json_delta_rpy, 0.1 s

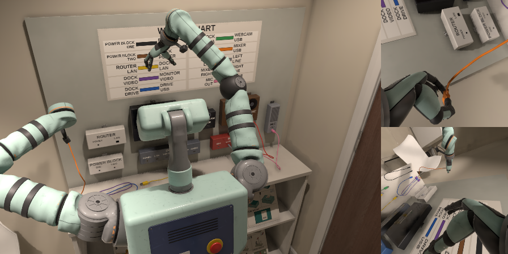R 534 -80 606, 44 -29 -85, 27 94 -19, 81, tips 13 -10 103, 18 89 104, 3 90 105. L 556 361 415, 46 73 -51, -85 53 0, 5, tips 15 -26 91, 16 -50 92, 5 -38 53. Base. Camera -505 185 921, 82 -31 -48, -35 -94 1

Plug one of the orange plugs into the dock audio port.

{"left": {"position": {"x": 5.0, "y": 2.5, "z": 20.0}, "rotation": {"roll": 1.0, "pitch": -0.7, "yaw": -1.9}, "grip": 0.00}}
